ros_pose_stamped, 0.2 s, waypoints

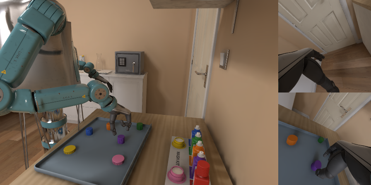R 286 -306 63, 0 0 -100, 97 25 0, 31, tips 14 15 124, 15 78 126, 6 44 74. L 336 368 43, 0 0 -100, -100 0 0, 96, tips 15 12 123, 21 -106 124, 4 -106 125. Base. Camera 111 -915 419, 37 89 -28, 93 -38 2
right_pose: {position: {x: 0.2858, y: -0.3059, z: 0.0625}, orientation: {x: 0.613, y: 0.790, z: -0.001, w: 0.002}}
right_gripper: {position: 0.0310}
right_thumb: {thumb_x: 0.0144, thumb_y: 0.0149, thumb_z: 0.1240}
right_index: {index_x: 0.0155, index_y: 0.0782, index_z: 0.1256}
right_middle: {middle_x: 0.0060, middle_y: 0.0436, middle_z: 0.0742}
left_pose: {position: {x: 0.3356, y: 0.3685, z: 0.0434}, orientation: {x: -0.707, y: 0.707, z: 0.000, w: 0.000}}
left_gripper: {position: 0.0960}
left_thumb: {thumb_x: 0.0152, thumb_y: 0.0119, thumb_z: 0.1231}
left_index: {index_x: 0.0212, index_y: -0.1056, index_z: 0.1242}
left_middle: {middle_x: 0.0041, middle_y: -0.1062, middle_z: 0.1253}
base: {forward: 0.0000, left: 0.0000, turn_left: 0.000}

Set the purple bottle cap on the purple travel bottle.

right_pose: {position: {x: 0.2846, y: -0.3065, z: 0.0445}, orientation: {x: 0.614, y: 0.790, z: -0.001, w: 0.002}}
right_gripper: {position: 0.0252}
right_thumb: {thumb_x: 0.0154, thumb_y: 0.0199, thumb_z: 0.1250}
right_index: {index_x: 0.0155, index_y: 0.0732, index_z: 0.1256}
right_middle: {middle_x: 0.0060, middle_y: 0.0437, middle_z: 0.0743}
left_pose: {position: {x: 0.3356, y: 0.3685, z: 0.0436}, orientation: {x: -0.707, y: 0.707, z: 0.000, w: 0.000}}
base: {forward: 0.0001, left: -0.0001, turn_left: 0.000}
